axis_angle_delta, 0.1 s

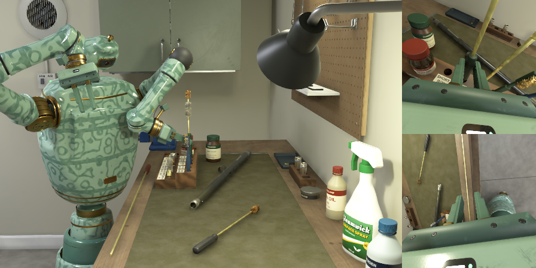R 427 -246 1222, 37 0 -93, -61 -76 -24, 24. L 396 197 1038, 48 76 -44, 85 -52 2, 19. Base. Camera 1545 -929 1397, -68 71 -20, 72 69 -1

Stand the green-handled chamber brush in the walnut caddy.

right position: 0.0 0.0 0.0
left position: 0.1 0.3 -1.2; rotation: 0.99 0.17 0.00 0.5; gripper: 0.0
